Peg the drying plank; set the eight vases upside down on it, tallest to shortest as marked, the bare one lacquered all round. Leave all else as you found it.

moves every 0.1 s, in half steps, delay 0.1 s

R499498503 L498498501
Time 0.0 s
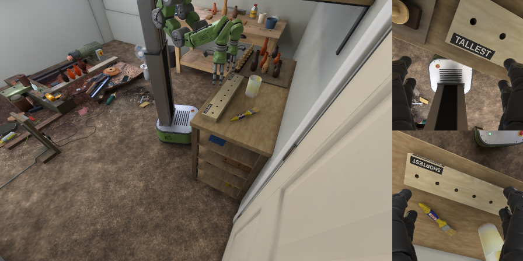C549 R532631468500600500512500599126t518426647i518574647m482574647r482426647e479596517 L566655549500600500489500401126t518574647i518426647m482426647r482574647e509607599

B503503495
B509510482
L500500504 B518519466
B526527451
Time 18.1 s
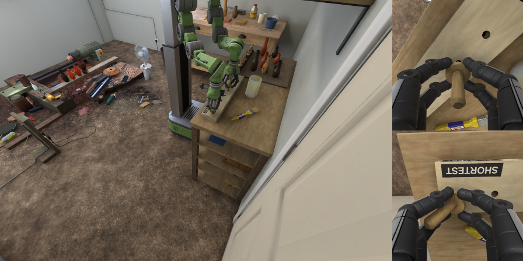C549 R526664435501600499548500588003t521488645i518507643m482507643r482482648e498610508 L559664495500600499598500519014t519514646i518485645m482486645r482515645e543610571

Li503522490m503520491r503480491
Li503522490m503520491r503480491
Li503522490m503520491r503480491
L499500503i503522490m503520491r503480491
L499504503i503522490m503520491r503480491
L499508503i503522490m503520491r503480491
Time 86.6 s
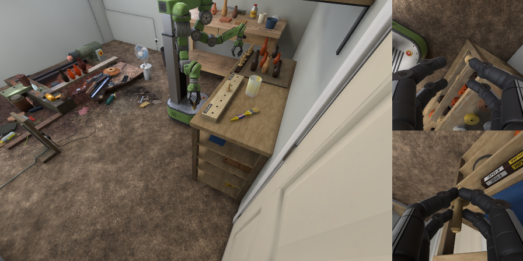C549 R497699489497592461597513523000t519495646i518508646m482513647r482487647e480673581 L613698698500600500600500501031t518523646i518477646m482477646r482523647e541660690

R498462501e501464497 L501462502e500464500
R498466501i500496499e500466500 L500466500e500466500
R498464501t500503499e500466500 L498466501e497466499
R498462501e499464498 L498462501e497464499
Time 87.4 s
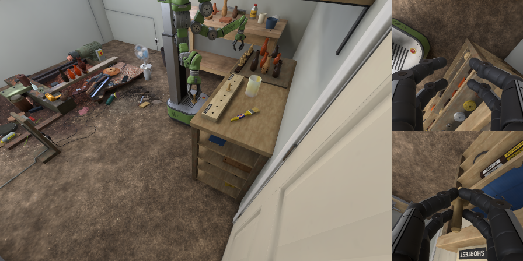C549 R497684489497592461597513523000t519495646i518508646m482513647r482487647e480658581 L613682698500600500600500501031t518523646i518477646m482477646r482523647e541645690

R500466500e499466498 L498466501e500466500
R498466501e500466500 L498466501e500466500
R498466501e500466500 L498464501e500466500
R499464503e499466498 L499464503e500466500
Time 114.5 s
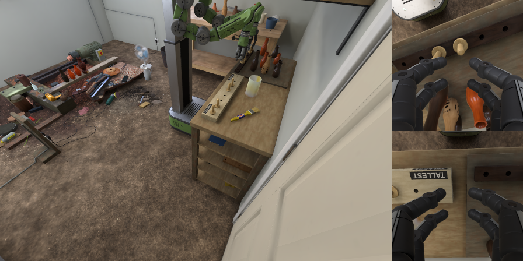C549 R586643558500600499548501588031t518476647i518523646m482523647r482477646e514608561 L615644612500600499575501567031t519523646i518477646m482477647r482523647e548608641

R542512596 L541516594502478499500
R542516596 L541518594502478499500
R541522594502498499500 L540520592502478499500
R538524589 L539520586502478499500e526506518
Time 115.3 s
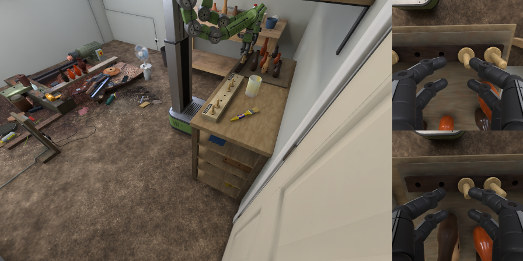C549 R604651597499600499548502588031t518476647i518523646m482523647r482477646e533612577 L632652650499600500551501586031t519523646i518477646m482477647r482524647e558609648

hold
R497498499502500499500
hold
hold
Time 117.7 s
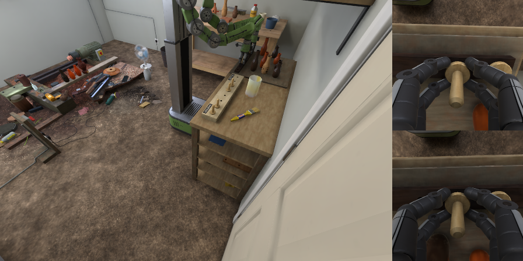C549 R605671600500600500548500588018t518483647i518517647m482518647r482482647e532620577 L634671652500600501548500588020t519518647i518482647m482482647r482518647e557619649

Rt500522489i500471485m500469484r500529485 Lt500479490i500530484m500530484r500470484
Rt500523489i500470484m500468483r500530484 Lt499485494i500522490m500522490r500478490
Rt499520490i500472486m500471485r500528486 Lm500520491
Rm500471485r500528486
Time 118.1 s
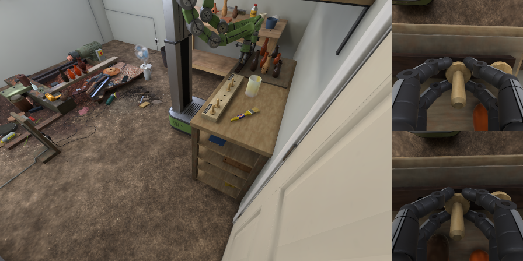C549 R605671600500600500548500588006t520490644i518512644m482515646r482484646e532620577 L634671652500600501548500588015t520515645i518485645m482487645r482515645e557619649

Rt498513494i500478489m500473487r500526488
R497496499t498510495i500482491m500477489r500523489 L497496499
R497482499t498509496i500483493m500479491r500521491 L497484499
R497466499t498508496i500485493m500480491r500520491 L497468499
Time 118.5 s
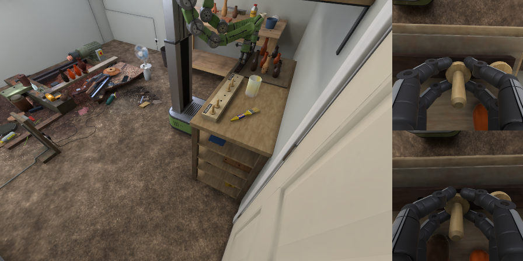C549 R605671600500600500548500588005t521491644i518512644m482515646r482483646e532620577 L634671652500600501548500588015t520515646i518485645m482487645r482515645e557619649

R498454497t498508496i500486494m500481492r500519492 L497456499
R495450491t498507497i500487495m500483493r500518493 L495448496
R487454477 L490450483
R477462460i500487494 L484458468
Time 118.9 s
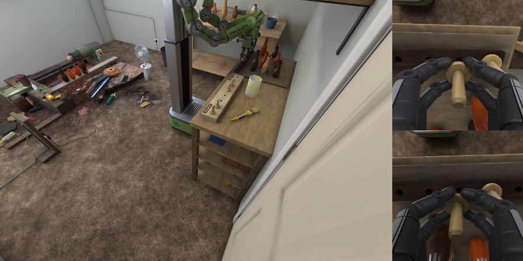C549 R604661599501600500548500588006t521490645i518512645m482515646r482483646e532618577 L633661651500600501548499588015t520515646i518485645m482487645r482515645e558615649

R466470436i500487494r500517493 L476464445t498485493m501518492
R458476418t498506497i500488495m500484494 L468470426m501518492r501479491
R452482407i500489495m500485494r500516494 L464474415t498484493i501523490m501520491r501478490
R452486403 L462478409t499481491i501526487m501523489r501474488
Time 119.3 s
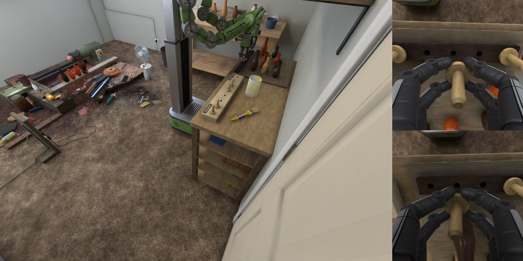C549 R597655584501600500548499588006t521490645i518512645m482515646r482482646e526618571 L628654638500600501548499588015t519515646i518485645m482487645r482515645e554613646

R453488405t498507497i500488495m500484493r500517493e477500479 L464482408t499479489i501529484m501526486r501471485e486484483
R452488406t498509496i500486494m500482492r500519492 L464484408t499478489i501531483m501528485r501470484
R451490404i500485494m500481492r500520492 L460486408t498481491i501528486m501525488r501474487
R451492404 L458488409498500501500t498480490i501530484m501526486r501473485
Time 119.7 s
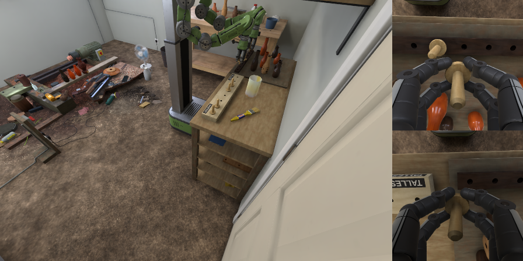C549 R587652563501600501548499588006t520490645i518512645m482515646r482482646e516618563 L620651618500600501548499588014t520514645i518485645m482487645r482514645e551610642

R452492403i500486494 L454490411t498479489i501531483m501528485r501471484
R452494403 L452494410i501531483m501528485r501471484
R451494404t498508496i500487494m500483492r500518492 L452498410i501531483m501527485r501471484
R452494406 L453500412
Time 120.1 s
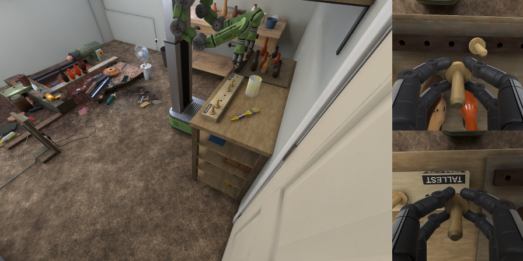C549 R577651542501600501548499588006t520490645i518512645m482515646r482482646e507617557 L610649598500600501548499588014t520514645i518485645m482487645r482514645e549610638

R452494406 L452502415i501531483m501527485r501471484
R452494406t498509496i500486494m500481492r500520492 L453502412i501531483m501527485r501471484
R452496406t498511495i500483492m500479490r500523490 L455504413i501531483m501527485r501471484
R452498406497500499500m500478490r500524490 L455506413i501531483m501527485r501471484
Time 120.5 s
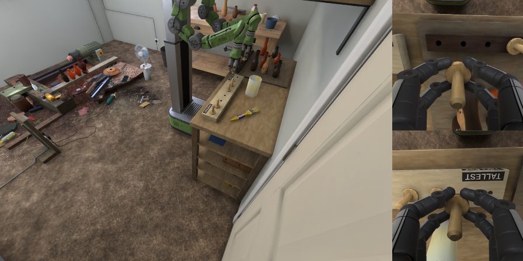C549 R567649521501600501548499588006t520490645i518511644m482515646r482482646e502615554 L600650578500600501548499588014t520514645i518485645m482487645r482514645e549612631

R450500407 L456506410i501531483m501527485r501471484
R450502407r500523490 L457508412i501531483m501527485r501471484
R452504407 L457508412i501531483m502527486r502471485
R457508407 L459510411i502531483m502527486r502471485
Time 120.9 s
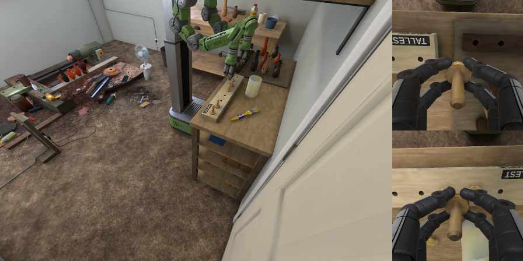C549 R556650500502600500548499588005t520490645i518511644m482515646r482482646e500614549 L591652558500600502548499588014t520514645i518485645m482487645r482514645e551613620

R460514405t498510495i500484493m500479491 L459512411i502532483m502527486r502471485
R464518403 L460514412i502532483m502527486r502471485
R467520408 L462516416i502532483m502527486r502472485
R468524415 L462520420i502532483m502527486r502471485
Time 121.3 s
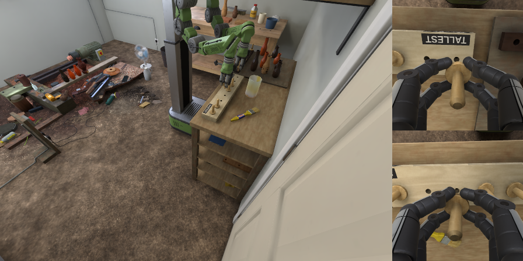C549 R548653479501600500548499588005t520490645i518511644m482515646r482482646e502614539 L582655538500600502548499588014t520514645i518485645m482487645r482514645e552614607

R474530434 L469524437497500502500i502532483m502527486r502471485
R482534455497502499500 L479528454i502532483m502527486r502471485
R490532478 L489528476i502532483m502527486r502472485
R497524495 L496524493i502532483m502527486r502472485
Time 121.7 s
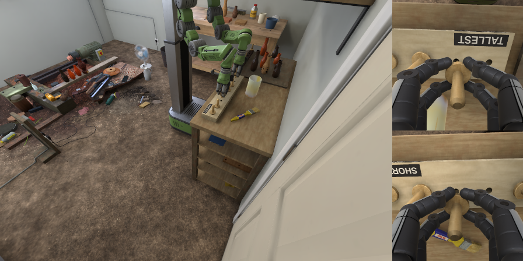C549 R542661465502600500548499587005t520490645i518511644m482515646r482482646e503616530 L575661525499600501548499588014t520514645i518485645m482487645r482514645e551613596

R498512501497500499500 L501512502t497482491i502528485m502524488r502475487
L502502503t497486494i502522490m502518493r502481492
R499500503 Li502522490m502518493r502481492
Li502523490m503518492r503481492
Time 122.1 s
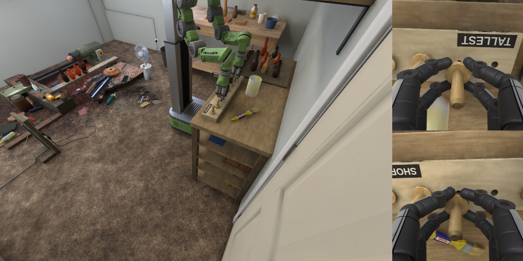C549 R542663465502600499548500588005t520490645i518511644m482515646r482482646e503618530 L575664524499600500548500588015t519515645i518484645m482486645r482514645e551613596

Lt498485493i503523490m503519491r503480491
Li503523490m503519492r503480491
R500496504 L500498504i503523490m503519492r503480491
R501496506 L501498506i503523490m503519492r503480491
Li503523489m503519491r503480491
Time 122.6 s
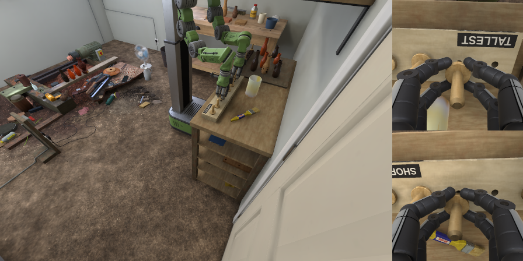C549 R543664465502600499548500588005t520490645i518511644m482515646r482482646e503618530 L575664524499600500548500588015t519515645i518484645m482486645r482514645e551614596

Li503523489m503519491r503480491
Li503523489m503519491r503480491
Li503523490m503519492r503480491
R497500504498500501500 L499500503i503523490m503519492r503480491
R498504505497500502500 L499504503i503523490m503519492r503480491
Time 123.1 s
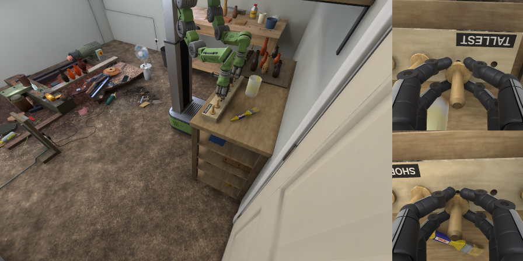C549 R543664465502600499548500588005t520490645i518511644m482515646r482482646e503618531 L576664524499600500548500588015t519515645i518484645m482486645r482514645e551614596

R498506505 L501508502i503523489m503519491r503480491
R498506505497500502500 L501508502497500499500i503523489m503519491r503480491
R499508503 L499508503i503523489m503519491r503480491
R499508503 L499508503498500501500i503523490m503519492r503480491
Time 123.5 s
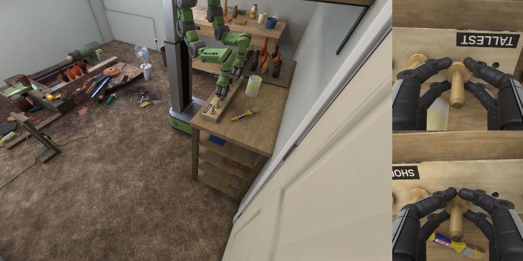C549 R542665466500600497548503587000t520493643i518509644m482516646r482481646e502619532 L576666524499600499548501588015t519515645i518484645m482486645r482514645e551614597

R499506503t498505497i500488494m500480491r500522491 L499508503i503523490m503519492r503480491
R500510504t498505498i500489495m500481492r500521492 L499508503i503523490m503519492r503480491
R499514503t498504498i500490495m500482492r500520492 L501510502i503523490m503519492r503480491
R500500500500500500500t498505498i500488495m500480491r500522491 L500500500i503523489m503519491r503480491
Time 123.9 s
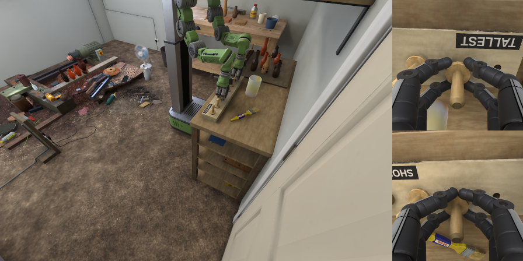C549 R543666466500600496548503587000t520493643i518509643m482516646r482481646e502619532 L576668525498600499548502588015t519515645i518484645m482486645r482514645e551615597

R498498501 L500494500i503523489m503519491r503480491
Li503523489m503519491r503480491
Li503523490m503519492r503480491
Li503523490m503519492r503480491
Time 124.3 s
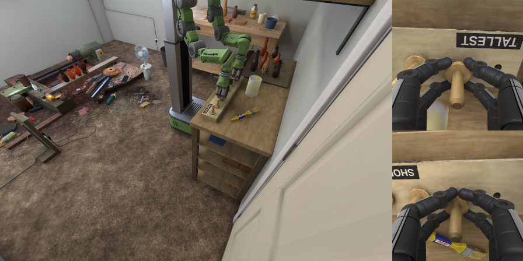C549 R543666465500600496549503587000t520493643i518509643m482516646r482481646e502619532 L576668524498600499548501588015t519515645i518484645m482486645r482514645e551615597

Li503523490m503519492r503480491
Li503523489m503519491r503480491
L498500501i503523489m503519491r503480491
L498504501i503523489m503519491r503480491
Rt498505498i500489495m500481492r500521492 L499506503i503523489m503519492r503480491
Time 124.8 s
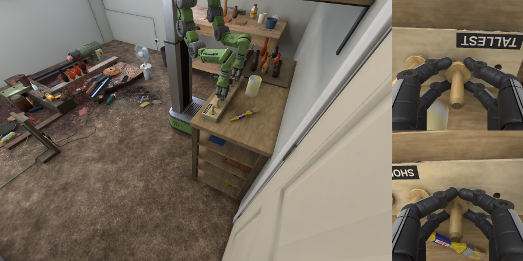C549 R542666465500600496549503587000t520493643i518509644m482516646r482481646e502619532 L576668524498600499548501588015t519515645i518484645m482486645r482514645e551615597

L499508503i503523490m503518492r503480491
L498508501i503523490m503518492r503480491
L500508500i503523489m503519492r503480491
Rt498504499i500491496m500483493r500520493 L499508503i503523489m503518492r503480491
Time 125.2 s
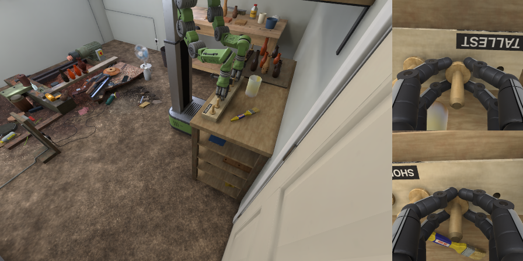C549 R542666465500600496548503587000t520493643i518509644m482516646r482480646e502619532 L576670524498600499548501588015t519515645i518484645m482486645r482514645e551616597

R499500503r500519493 L499508503497500499500t498482491i503526487m503522489r503477488
Rt498503498 L500506500t498484492i503523489m503519491r503480490
Rt498503499i500492497m500485494r500518494 Lt498485493i503523489m503518492r503481491
Rt498502499i500494497m500486494r500516494 Lt498483492i503526487m503521490r503478489
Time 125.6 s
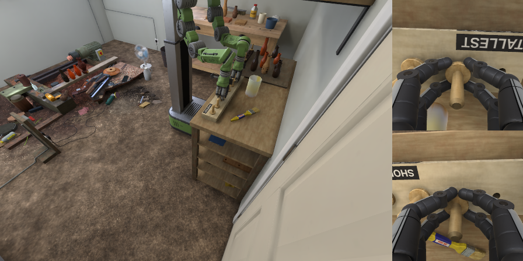C549 R542666466500600496548503587000t520493643i518509644m482516646r482480647e502619532 L576671524499600498548502588015t519515645i518484645m482486645r482514645e550616598

Rr500517494 Lt498480491i503529485m503525488r503474487
Lt498478488i503532482m503528485r503471484
R499502503m500486495r500516494 Li503532482m503528485r503471484
Ri500493497m500485494r500517494 Lt498478489i503531483m503527486r503471485
Rt498503499i500492497m500484494r500518494 Li503531483m503527486r503472485
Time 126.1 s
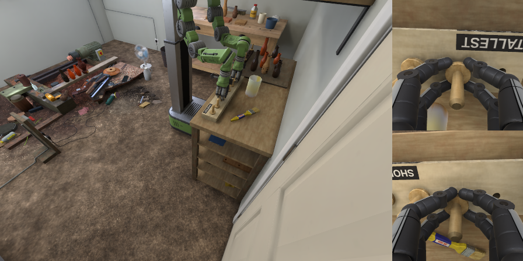C549 R542666466500600496549503587001t520493644i518509643m482516646r482480647e502619532 L576671524499600498548502588014t519515645i518485645m482487645r482514645e551616598

Rt498503498r500519493 Li503531482m503527485r503472485
Li503532482m503527485r503472485
Li503531482m503527485r503472485
R499498503t498505498i500490495m500482492r500520492 Li503531483m504527486r503472485
Rt498506497i500487494m500479491r500523490 Li503531483m504527486r503472485
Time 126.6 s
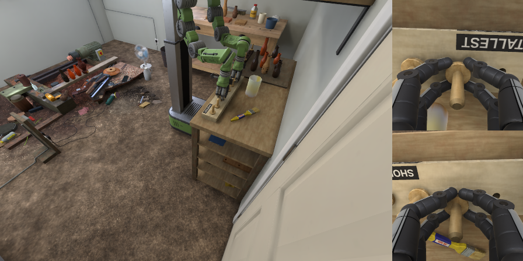C549 R542666466500600496548503587001t520493643i518509644m482516646r482480647e502620532 L576671524499600498548502588014t519515645i518485645m482487645r482514645e551616598

R501494502t498507497i500486494m500478490r500524490 Li503531483m504527486r504472485
R501494502501500497500i500487494 Li503531483m504527486r504472485
R499496503500500496500 Li504531483m504527486r504472485
R497500504499500494500t498506497i500488494m500480491r500523490 Li504531483m504527486r504472485
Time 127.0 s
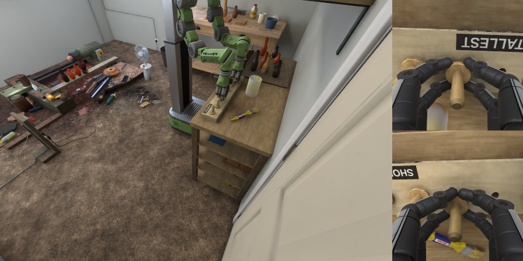C549 R543666466502600497548502587000t520493643i518509643m482515646r482480647e502619532 L576671524499600498548502588014t519515645i518485645m482487645r482514645e551616598

R497502504501500493500t498505498i500489495m500481492r500522491 Li504531483m504527486r504472485
R497504504 Li504531483m504527486r504472485
R497506502i500490496m500482492r500521492 Li504531483m504527486r504472485
R499508503t498504498r500520492 Li504531483m504527486r504472485
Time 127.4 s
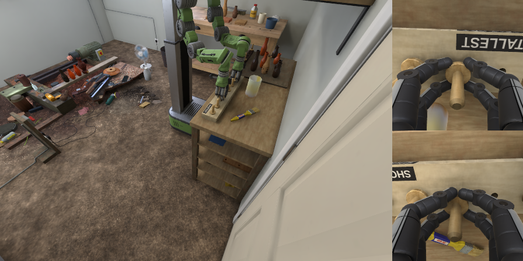C549 R542666466505600497549500587000t520493643i518509643m482516646r482480647e501620533 L576671524499600498548502588014t519515645i518485645m482487645r482514645e551616598

R499510503i500491496m500483493 Li504531483m504527486r504472485
R499510503r500519493 Li504531483m504527486r504472485
R499508503t498503498i500492496m500484493 Li504531483m504527486r504472485
R499508503 Li504531483m504527486r504472485
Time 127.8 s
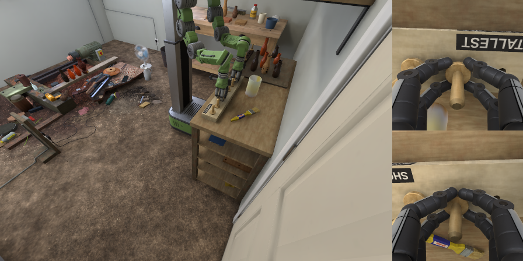C549 R542669466505600497549500587000t520493643i518509644m482516646r482480647e501621534 L576671524499600498548502588014t519515645i518485645m482487645r482514645e550616598

R499510503t498503499 Li504531483m504527486r504472485
R499510503t498506498i500489495m500481492r500522491 Li504531483m504527486r504472485
R498510501t498508496i500486493m500478490r500525489 Li504531483m504527486r504472485
Rt498507496 Li504531482m504527485r504472485
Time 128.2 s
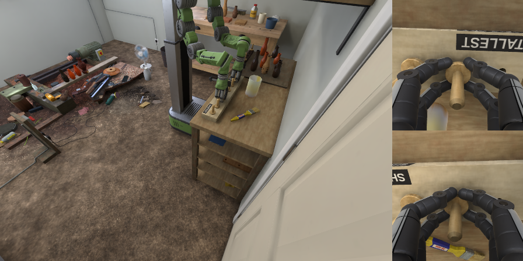C549 R542671466505600497548500587000t520493643i518509643m482515646r482480647e501622534 L576671524499600498548502588014t519515645i518485645m482487645r482514645e550616598

R499502503t498506497i500488494m500480491r500522491 Li504531483m504527486r504472485
Rt498505498i500489495m500481492 Li504531483m504527486r504472485
Li504531483m504527486r504472485
Rt499505498i500488495 Lt498479490i503530484m503526487r503473486
R499504503t499502498i500492496m500484493r500519493 Lt499490496i502515494m502513495r502486495
R499506503t499492501i500504500m500496497r500507497 L498502501t500501500i500501500m500501500r500499500
Rt498482503i500516503m500509500r500495500 L498504501i500499500m500499500r500501500
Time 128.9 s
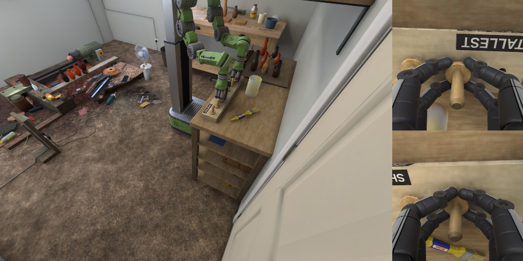C549 R542671466505600496549501587000t521493643i518509644m482516646r482480646e500622534 L576671524499600498548502588014t520515645i518485645m482487645r482514645e551616597

Rt498480504i500519504m500513501r500491501 Lt500501500i500499500m500499500r500501500
Rt499481503i500520503m500513501r500490501 L499504503t499502500i500499500m500498500r500501500
Rt499483503i500519503m500508501 Lt499503500i500498500m500497500r500503500
R499498503t499486502i500518503m500502500r500498500 L499494503t499507501i500494500m500492500r500508501
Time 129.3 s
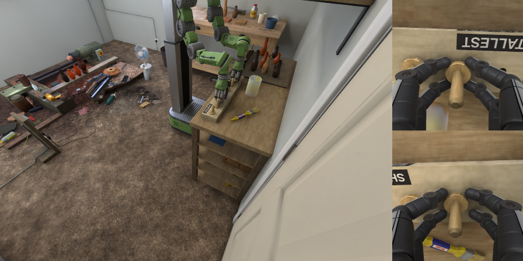C549 R542671466505600496549501587026t519477645i518520645m482527646r482473647e501622534 L576671524499600498548502588019t520517645i518482646m482485646r482516645e550616597

R499482503i500515503 L499480503t499509501i500493500m500490500r500510501
R499460503t499499500i500503501m500497499r500503499 L500456500t499507501m500493500r500508501
R499436503499500498500t500514497i500480496m500485496r500515496 L499438503t499502501i500499501m500498501r500502501
R500430509t500522495i500469491m500477493r500524492 L500434509t500498500i500503500m500504500r500496500
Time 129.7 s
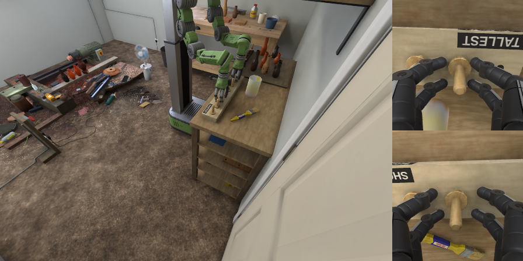C549 R542667466505600497549500587055t518464647i518536647m482528646r482471647e501621533 L576667524499600498548502588034t519526646i518476646m482476646r482525646e551615597

R504438516t501502500i500499500m500499501r500502501 L503442514t500489497i500516495m500516495r500483495
R515452531t500499502i500505502 L510454526t500499500i500502500m500502500r500498500
R526464550i500510504 L521464546t500501501i500496501m500496501r500504501
R536472572t500501501 L533472566i500492503
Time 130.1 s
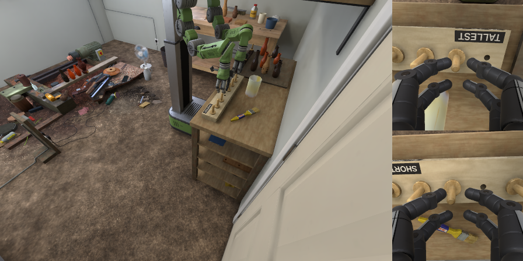C549 R544654469506600496549500587030t518475646i518521645m482519645r482481645e502616534 L577654527499600498548503588019t519520645i518485644m482485644r482516644e551612598

R541476589 L540476583
R546480598501500502500r500499500 L544482595502500499500
R546484598 L543484597
R546486598 L544486595
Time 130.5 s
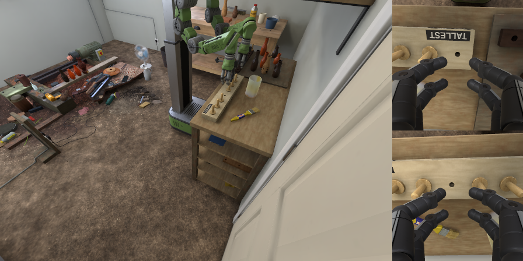C549 R553649487505600496549501587031t518476647i518524646m482523646r482477646e501615543 L585649543499600497548503588030t519523646i518477647m482477646r482523646e552613609

R547488595503498501500 L544488595
R547490595 L544490595
R546490598503500501500 L545492596
R546488598 L545492596
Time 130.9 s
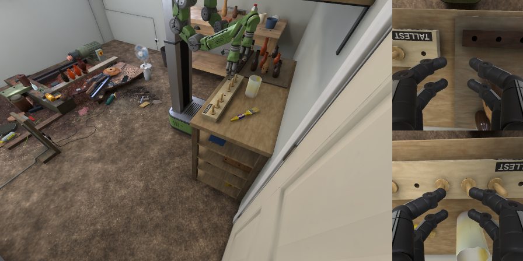C549 R563646508504600497548501588031t518476647i518524646m482523646r482477646e502614550 L595646563499600497548503588030t519523646i518477647m482477646r482523646e552612622

R546490598 L545490596
R545490596 L544492595
R545492596503500501500 L544492595504500500500
R545492596 L542494596
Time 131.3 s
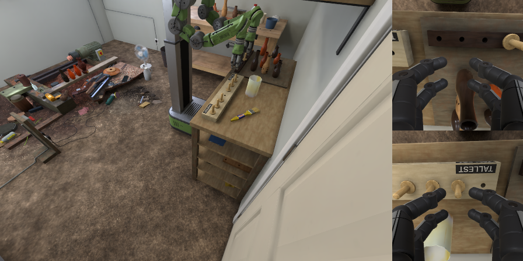C549 R573644529504600497548501588031t518476647i518524646m482524646r482477646e505613555 L605644584499600497548503588030t519523646i518477647m482477646r482523646e551610632

R547492595 L542494596
R544496595 L541496594
R545496596503500501500 L541498594
R545498596 L541498594e507484521
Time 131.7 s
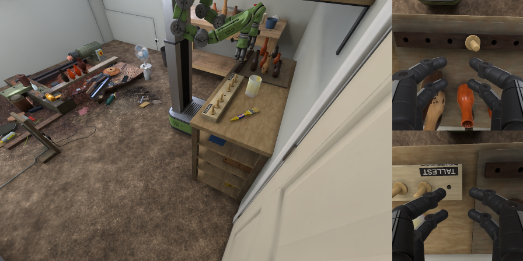C549 R584643550503600497548501588031t518476647i518524646m482524646r482477646e511611559 L614643605499600499548502588030t519523646i518477647m482477646r482523646e551607639

R543500597 L542500596e511484519
R542502596 L541502594
R544504595 L540504592
R544506595504498500500 L540508595503500496500
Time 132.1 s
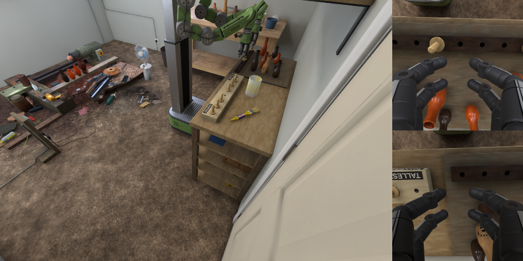C549 R594643572502600498548501588031t518476647i518524646m482524646r482477646e522610566 L624643626499600499548502588030t519523646i518477647m482477646r482523646e553604643

R541512594 L539512593
R541516594 L538516591
R541520594502500499500e527504524 L537520590e532498524
R537524587 L534524584
